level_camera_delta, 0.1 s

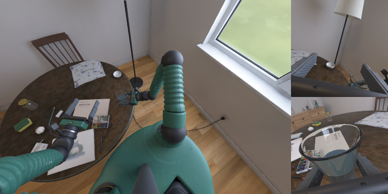R -194 721 378, -92 38 6, 7 0 100, 72. L -326 503 247, 12 13 99, 99 -2 -11, 110. Base. Head -43 61. Camera 788, 0 87 49, 100 0 0

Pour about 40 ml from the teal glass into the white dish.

R498499541501509498494 L500500500500500500500 B500500500
